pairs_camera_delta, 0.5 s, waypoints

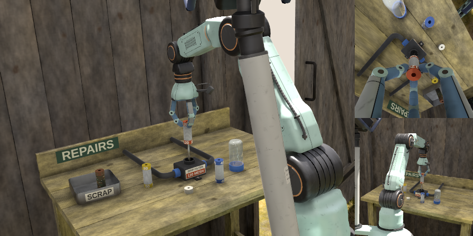R 34 18 1379, 9 96 28, -66 26 -70, 24, tips 0 -21 146, 17 10 145, -17 9 145. Base. Camera 1426, -7 -96 -28

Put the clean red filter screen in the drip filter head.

position x=+3 y=+34 z=+10 grip=-15 thumb thumb_x=+0 thumb_y=+16 thumb_z=-8 index index_x=-20 index_y=-10 index_z=-12 middle middle_x=+19 middle_y=-12 middle_z=-11
